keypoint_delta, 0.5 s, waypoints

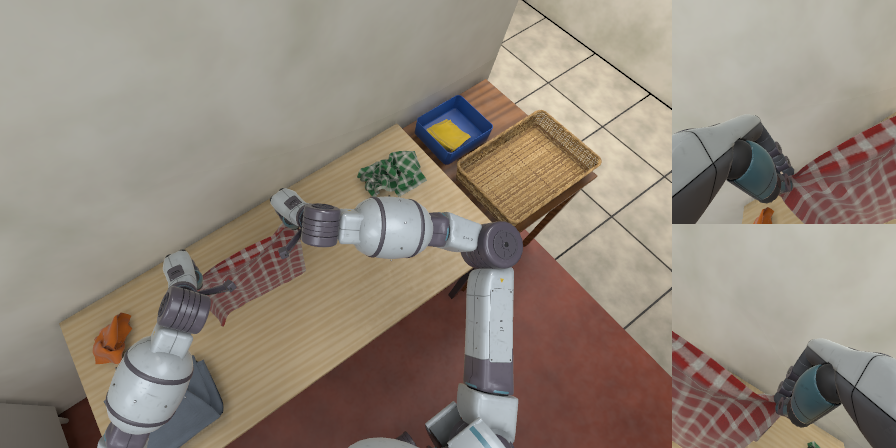R -168 1022 507, -10 98 14, -56 -17 81, 0, tips 20 48 153, 30 58 153, 5 62 154. L -406 1021 345, -10 98 14, 56 17 -81, 0, tips 20 -46 154, 31 -63 155, 7 -62 154. Base. Camera 1500, -3 90 43, 100 4 0

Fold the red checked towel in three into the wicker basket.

R500500500t506535483i499479489m501489494 L500500500t505462482i497526487m500511494 B500500500
